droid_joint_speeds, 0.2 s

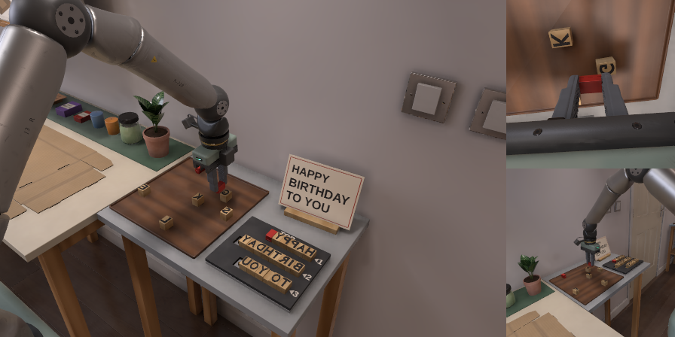R joints -16 41 -17 94 16 44 82, 612 39 71, 6 0 -100, 100 0 6, 25. Torso joints 496. Base. Camera 15 -483 645, 68 48 -56, 58 -81 2

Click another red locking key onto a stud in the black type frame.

[0.23, -0.32, -0.01, 0.62, 0.01, -0.40, -0.37, 1.00, 0.000, 0.000, 0.000, 0.00]
